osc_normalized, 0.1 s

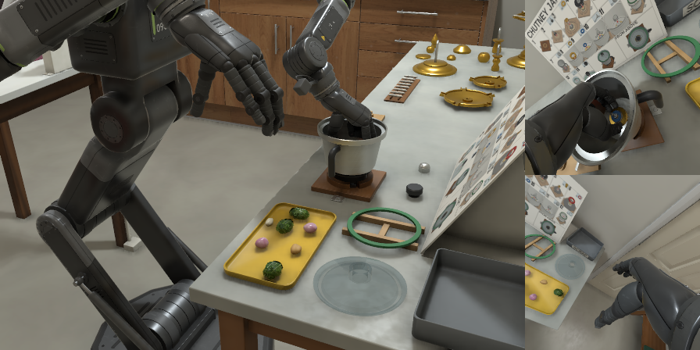R 424 -379 320, 0 0 -100, 100 0 0, 96, tips 15 -12 123, 21 106 124, 4 106 125, -13 107 122, -28 104 102. L 445 71 74, 0 0 -100, -99 -15 0, 28, tips 15 -25 124, 24 -68 126, 6 -68 125, -10 -41 66, -21 -39 59. Base. Camera 766 -984 584, -40 80 -46, 90 44 -3

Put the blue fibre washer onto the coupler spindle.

[0.000, 0.000, 0.000, 0.000, 0.000, 0.000, -1.00, 0.000, 0.000, 0.000, 0.000, 0.000, 0.000, 0.000, 0.000, 0.000, 0.000, 0.000, 0.000, 0.000, 0.000, 0.000, 0.009, 0.001, 0.000, 0.000, 0.000, 0.000, 0.44, 0.000, 0.000, 0.000, 0.000, 0.000, 0.000, 0.000, 0.000, 0.000, 0.000, 0.000, 0.000, 0.000, 0.000, 0.000, 0.000, 0.000, 0.000]
